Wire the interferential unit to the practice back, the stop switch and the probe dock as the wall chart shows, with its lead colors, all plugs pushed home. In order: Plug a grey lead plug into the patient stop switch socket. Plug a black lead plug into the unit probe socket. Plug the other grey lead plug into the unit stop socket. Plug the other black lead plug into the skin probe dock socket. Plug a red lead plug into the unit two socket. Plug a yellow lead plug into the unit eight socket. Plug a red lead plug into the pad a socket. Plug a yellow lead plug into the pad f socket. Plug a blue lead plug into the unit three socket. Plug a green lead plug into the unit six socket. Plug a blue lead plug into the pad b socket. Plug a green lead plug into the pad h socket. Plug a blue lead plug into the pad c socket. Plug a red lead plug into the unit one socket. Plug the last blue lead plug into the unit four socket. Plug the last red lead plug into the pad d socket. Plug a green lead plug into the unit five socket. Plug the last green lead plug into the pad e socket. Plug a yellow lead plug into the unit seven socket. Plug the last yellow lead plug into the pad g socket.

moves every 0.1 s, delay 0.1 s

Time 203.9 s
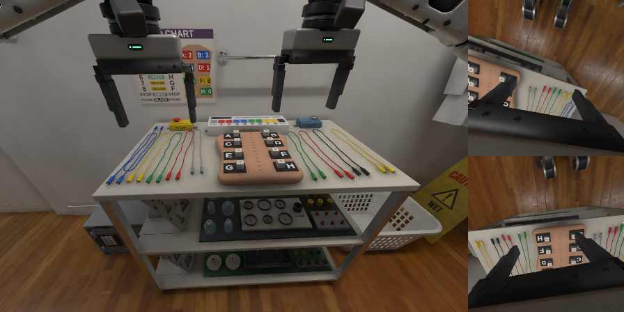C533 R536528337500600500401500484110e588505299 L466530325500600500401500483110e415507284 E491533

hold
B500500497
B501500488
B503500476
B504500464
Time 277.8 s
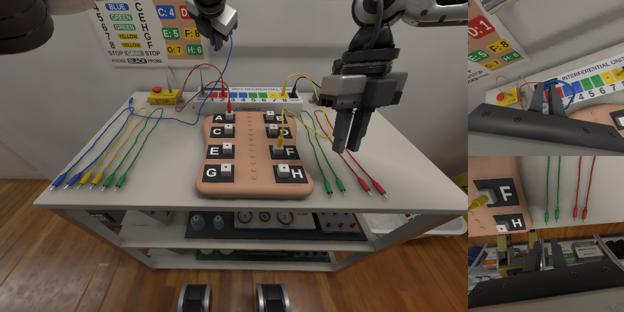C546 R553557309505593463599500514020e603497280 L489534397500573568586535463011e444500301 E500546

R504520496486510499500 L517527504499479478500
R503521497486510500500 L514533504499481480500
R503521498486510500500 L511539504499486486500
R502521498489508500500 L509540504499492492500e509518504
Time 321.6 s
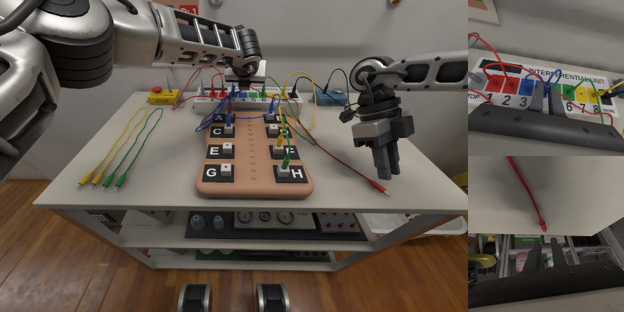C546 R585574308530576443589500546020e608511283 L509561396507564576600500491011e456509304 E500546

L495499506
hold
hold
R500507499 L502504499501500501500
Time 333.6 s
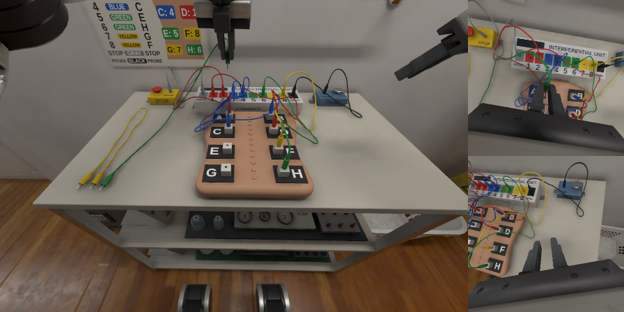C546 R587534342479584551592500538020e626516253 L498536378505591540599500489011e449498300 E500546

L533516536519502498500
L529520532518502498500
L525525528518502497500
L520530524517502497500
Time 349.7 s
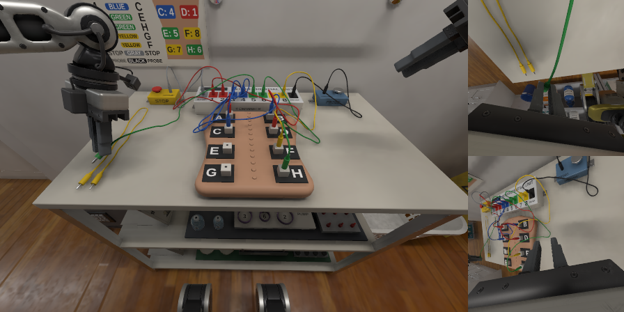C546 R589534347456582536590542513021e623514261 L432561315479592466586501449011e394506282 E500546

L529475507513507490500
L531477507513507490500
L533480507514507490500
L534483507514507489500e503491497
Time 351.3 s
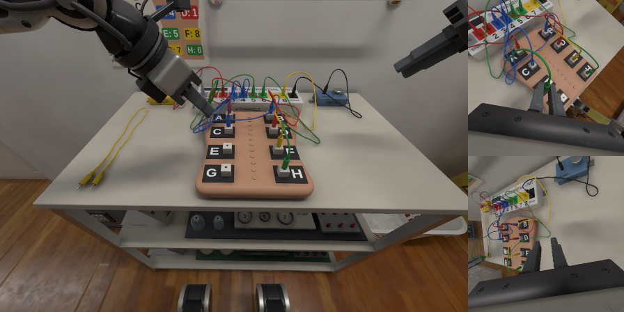C546 R589534347456582536590542513021e623514261 L489546328549580534556500417011e395505282 E500546

L514518504509506486500
L512520502508506487500
L508521501504504492500
L505521501
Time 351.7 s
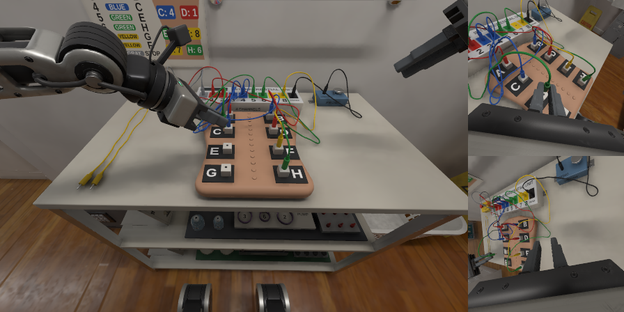C546 R589534347456582536590542513021e623514261 L495554329567564537548500412011e391515282 E500546

L503513501
L500504500
hold
L500500500
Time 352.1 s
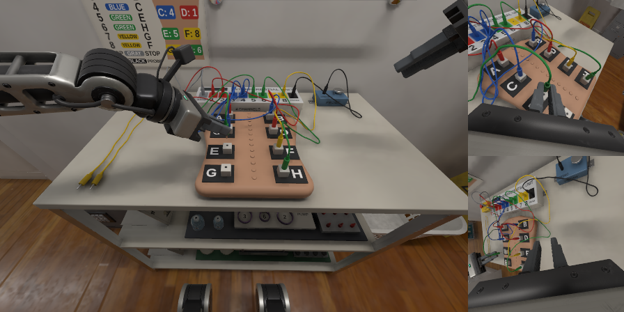C546 R589534347456582536590542513021e623514261 L496559329568564537548500412011e391518284 E500546

L500501500
L501504499
L501508497500500501500e501499501
L501509498e501499501
L500507499
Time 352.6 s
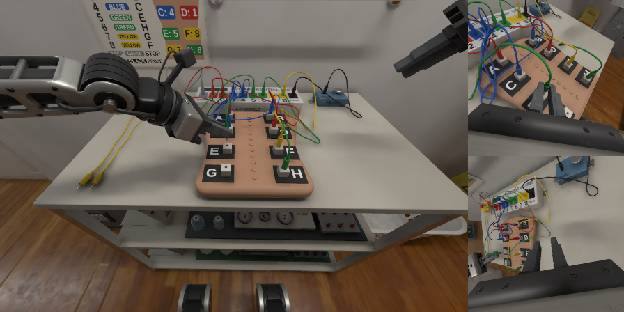C546 R589534347456582536590542513021e623514261 L496561329567564537548500412011e391518284 E500546

L500507500
L500506500
L500506500
L500506500
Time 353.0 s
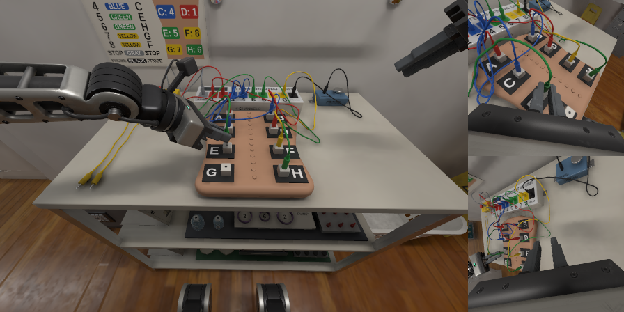C546 R589534347456582536590542513021e623514261 L496563329567565537548500412011e392519284 E500546

L500505500
hold
hold
hold
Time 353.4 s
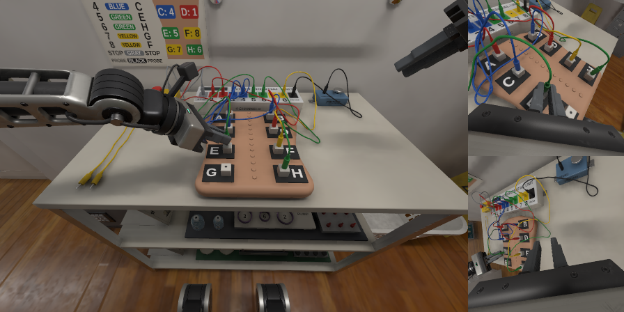C546 R589534347456582536590542513021e623514261 L496565328567564537548500412011e392520284 E500546

L499506500
L499510500
L499512500
L498513500499499501500
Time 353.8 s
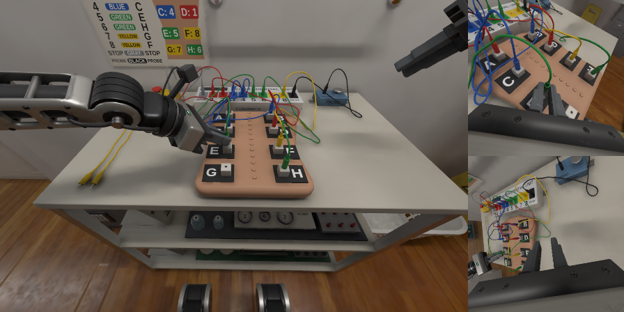C546 R589534347456582536590542513021e623514261 L496566329568563537548501412011e391521285 E500546

L498510500
hold
R500500501 L499507500
L499503500
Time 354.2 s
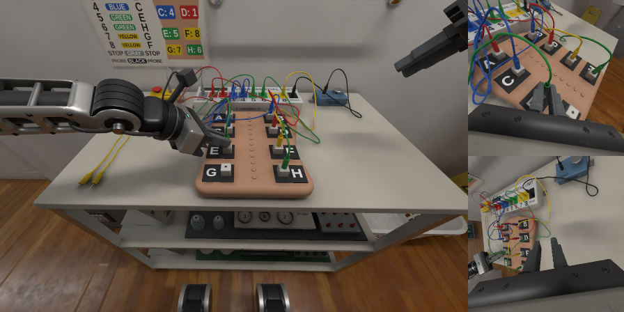C546 R589534347456582536590542513021e623514261 L496567329568562538548501412011e391522284 E500546

L500501500
L500499500
hold
hold
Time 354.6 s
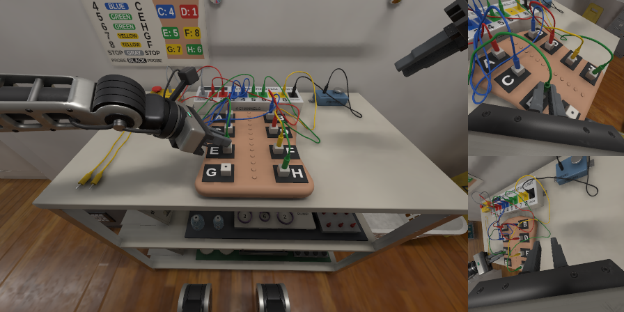C546 R589534347456582536590542513021e623514261 L496566328567564537549500413011e391521285 E500546

L500499500500500500515
L500499500500500500509
hold
hold
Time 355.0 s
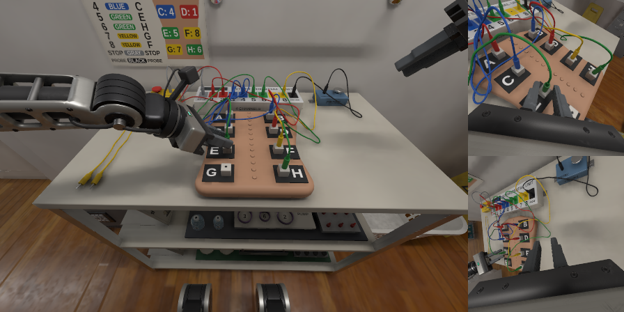C546 R589534347456582536590542513021e623514261 L496566328567564537549500413020e392521285 E500546

hold
hold
L497494499
L491483497500500501500e493490491
L486478495498497504500e493483489
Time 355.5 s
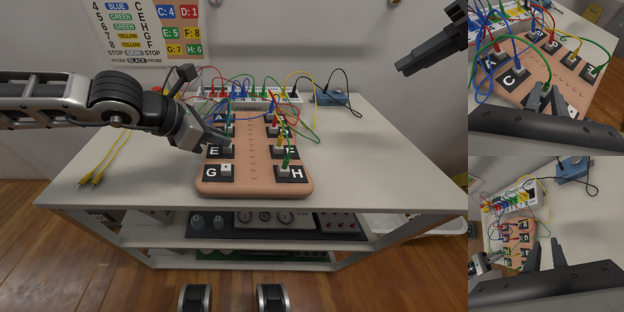C546 R589534347456582536590542513021e623514261 L495564328567565537549500413020e391521284 E500546

L483479494495493508500e498480492
L480481494493491511500e500478493
L477483494492490512500
L475485494491490512500
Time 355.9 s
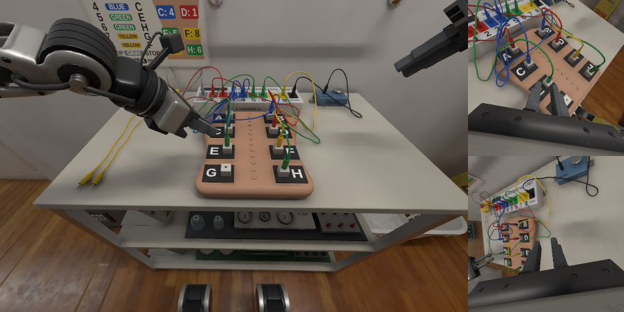C546 R589534347456582536590542513021e623514261 L487555325554575538558501418020e389513280 E500546

L473487495490490512500
L471489495489489512500
L470491494489489512500
L469493494489490511500
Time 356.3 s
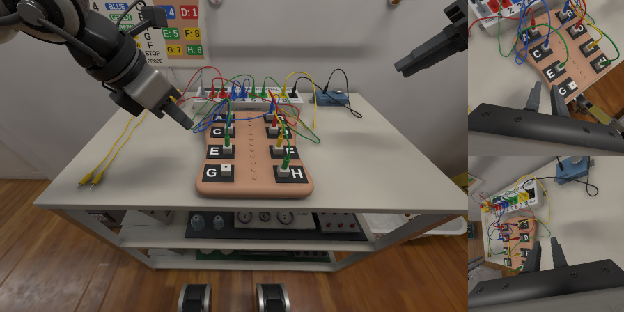C546 R589534347456582536590542513021e623514261 L474550323533589533570500429020e390506277 E500546

L467495495489490510500
L466497495489489510500e498493493
L466499494488489509500e499494494
L466501494487490509500e498498496
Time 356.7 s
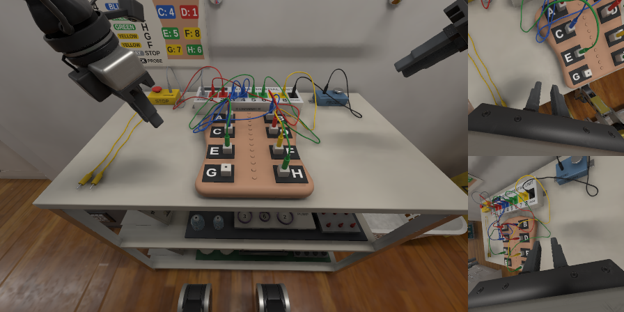C546 R589534347456582536590542513021e623514261 L460547320515597521580500441020e389502274 E500546

L466503495487490509500e498499497
L467504495487490508500
L468506495487489507500
L468508495487489507500
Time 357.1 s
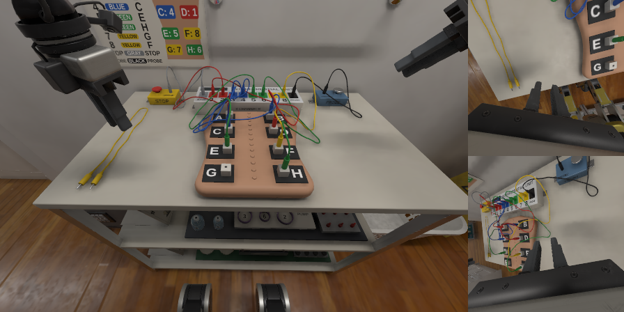C546 R589534347456582536590542513021e623514261 L445549318501600502589500454020e388502273 E500546

L469510495486490507500
L471512495486490506500
L473513496486490505500
L475515496486490504500
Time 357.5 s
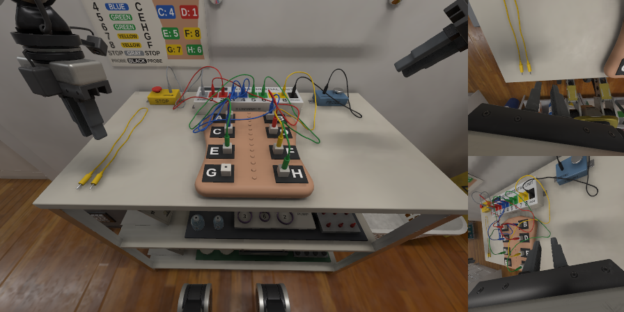C546 R589534347456582536590542513021e623514261 L431553315493598480595500469020e387505273 E500546

L477517497486490504500
L480519497486490504500
L483521497486490503500e504506509
L486522498486490502500
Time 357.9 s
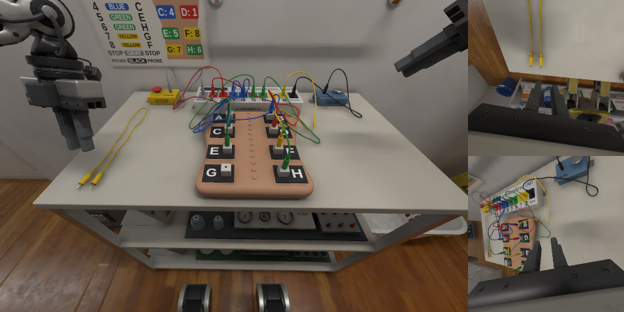C546 R589534347456582536590542513021e623514261 L421561314493590458599500485020e387509275 E500546

L489523498486490501500
L493523498489493501500
L496521499494496501500
L498516500
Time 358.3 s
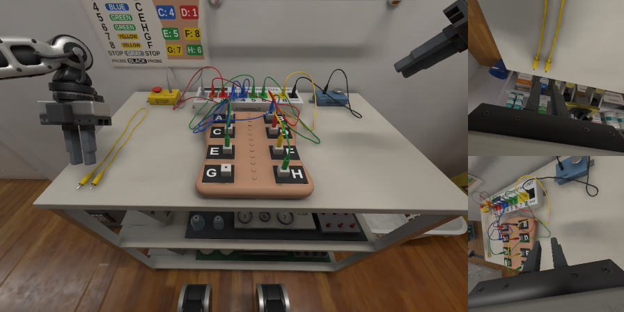C546 R589534347456582536590542513021e623514261 L417572313498581441600500497020e389514280 E500546

hold
L500501500500500500500
hold
L500500500
L500504500
